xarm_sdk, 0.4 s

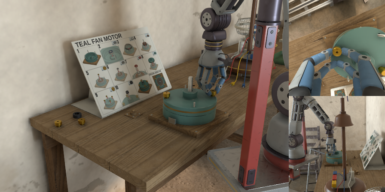R 656 101 109, 1 0 -100, -26 96 0, 17, tips 18 -16 147, 18 18 147, -18 6 143, -18 -6 143. Base. Camera -348 608 530, 90 -23 -38, -26 -97 0
arm.set_servo_cartesian([656.1, 100.6, 108.9, -180.0, 0.4, -164.7])
arm.set_gripper_position(117)
arm.move_thumb(17.7, -15.8, 146.6)
arm.move_index(18.4, 17.6, 146.7)
arm.move_middle(-18.4, 5.7, 143.3)
arm.move_ring(-18.4, -5.6, 143.1)
base.move(0.0, 0.0, 0.0)

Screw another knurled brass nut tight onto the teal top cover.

arm.set_servo_cartesian([651.6, 84.7, 108.8, -180.0, 0.4, -219.5])
arm.set_gripper_position(19)
arm.move_thumb(18.1, -0.7, 140.0)
arm.move_index(18.4, -4.4, 137.7)
arm.move_middle(-18.4, -5.3, 138.2)
arm.move_ring(-18.4, 5.4, 137.7)
